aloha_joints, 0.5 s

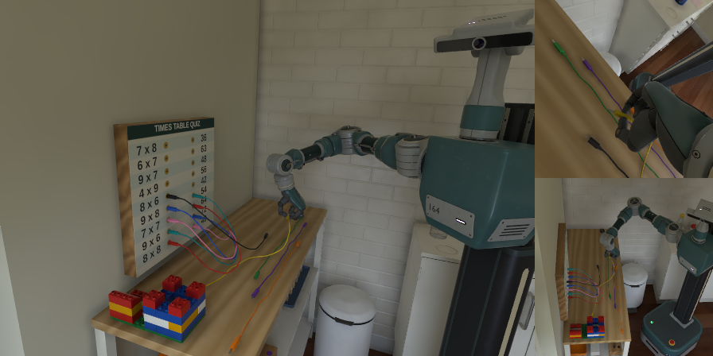R joints 75 90 -88 111 -90 98 37, 325 -446 81, 26 -20 -95, -93 20 -29, 1, tips 18 35 106, 19 56 107, 7 45 63, -10 43 56, -22 42 51. Torso joints 590. Base. Camera 667 543 511, -24 -93 -26, -97 24 5
[1.306, 1.575, -1.539, 1.939, -1.564, 1.711, 0.647, 0.01, 0.018, 0.035, 0.106, 0.019, 0.056, 0.107, 0.007, 0.045, 0.063, -0.010, 0.043, 0.056, -0.022, 0.042, 0.051, 0.590, 0.000, 0.000, 0.000]

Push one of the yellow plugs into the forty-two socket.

[1.398, 1.409, -1.400, 1.907, -1.686, 1.756, 0.413, 0.00, 0.018, 0.036, 0.106, 0.019, 0.054, 0.106, 0.007, 0.044, 0.065, -0.010, 0.042, 0.058, -0.022, 0.041, 0.053, 0.590, 0.000, 0.000, 0.000]
